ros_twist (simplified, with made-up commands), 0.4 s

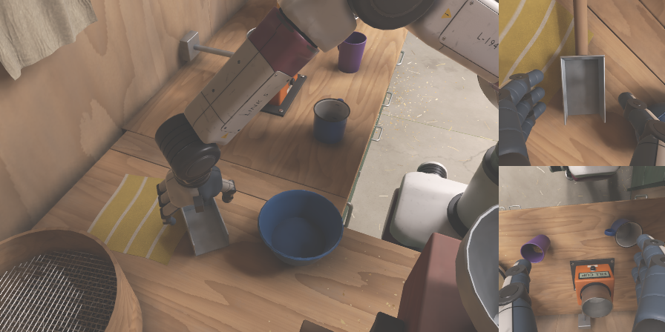R 434 -82 296, 0 0 -100, 0 100 0, 126, tips 0 -75 145, 23 74 147, 0 74 147, -23 74 147. L 634 452 91, 21 -25 -95, -78 -62 -1, 94, tips 0 56 145, 23 -55 147, 0 -55 147, -23 -55 147. Camera 334 828 689, 30 -61 -73, -91 -41 -3

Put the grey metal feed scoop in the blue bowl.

right_twist: {linear: {x: 0.000, y: 0.000, z: 0.000}, angular: {x: 0.00, y: 0.00, z: 0.00}}
right_gripper: {position: 0.126}
right_thumb: {thumb_x: 0.000, thumb_y: 0.000, thumb_z: 0.000}
right_index: {index_x: 0.000, index_y: 0.000, index_z: 0.000}
right_middle: {middle_x: 0.000, middle_y: 0.000, middle_z: 0.000}
right_ring: {ring_x: 0.000, ring_y: 0.000, ring_z: 0.000}
left_twist: {linear: {x: -0.017, y: 0.005, z: 0.000}, angular: {x: -0.08, y: -0.05, z: 0.20}}
left_gripper: {position: 0.094}
left_thumb: {thumb_x: 0.000, thumb_y: 0.000, thumb_z: 0.000}
left_index: {index_x: 0.000, index_y: 0.000, index_z: 0.000}
left_middle: {middle_x: 0.000, middle_y: 0.000, middle_z: 0.000}
left_ring: {ring_x: 0.000, ring_y: 0.000, ring_z: 0.000}
